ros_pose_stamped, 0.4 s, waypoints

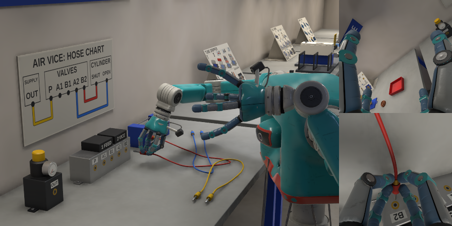R 502 -266 51, 36 15 -92, 88 27 39, 14, tips 0 -11 122, 13 0 122, 0 16 123, -14 0 123. L 356 420 385, 97 -25 -7, -25 -97 -4, 126, tips 0 73 123, 73 0 123, 0 -73 123, -73 0 123. Base. Camera 434 1466 623, -1 -97 -24, -100 1 0
right_pose: {position: {x: 0.5015, y: -0.2660, z: 0.0508}, orientation: {x: 0.579, y: 0.790, z: 0.171, w: 0.105}}
right_gripper: {position: 0.0136}
right_thumb: {thumb_x: 0.0000, thumb_y: -0.0111, thumb_z: 0.1216}
right_index: {index_x: 0.0128, index_y: 0.0000, index_z: 0.1219}
right_middle: {middle_x: 0.0000, middle_y: 0.0159, middle_z: 0.1231}
right_ring: {ring_x: -0.0145, ring_y: 0.0000, ring_z: 0.1234}
left_pose: {position: {x: 0.3559, y: 0.4195, z: 0.3848}, orientation: {x: 0.724, y: -0.108, z: 0.678, w: 0.071}}
left_gripper: {position: 0.1261}
left_thumb: {thumb_x: 0.0000, thumb_y: 0.0727, thumb_z: 0.1231}
left_index: {index_x: 0.0728, index_y: 0.0000, index_z: 0.1231}
left_middle: {middle_x: 0.0000, middle_y: -0.0728, middle_z: 0.1231}
left_ring: {ring_x: -0.0728, ring_y: 0.0000, ring_z: 0.1231}
base: {forward: 0.0000, left: 0.0000, turn_left: 0.000}

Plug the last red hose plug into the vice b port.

right_pose: {position: {x: 0.5241, y: -0.2770, z: 0.0519}, orientation: {x: 0.579, y: 0.790, z: 0.172, w: 0.105}}
right_gripper: {position: 0.0000}
right_thumb: {thumb_x: 0.0000, thumb_y: -0.0019, thumb_z: 0.1165}
right_index: {index_x: -0.0014, index_y: 0.0000, index_z: 0.1138}
right_middle: {middle_x: 0.0000, middle_y: -0.0021, middle_z: 0.1130}
right_ring: {ring_x: 0.0045, ring_y: 0.0000, ring_z: 0.1132}
left_pose: {position: {x: 0.3550, y: 0.4194, z: 0.3851}, orientation: {x: 0.724, y: -0.108, z: 0.678, w: 0.071}}
base: {forward: -0.0002, left: 0.0000, turn_left: -0.001}
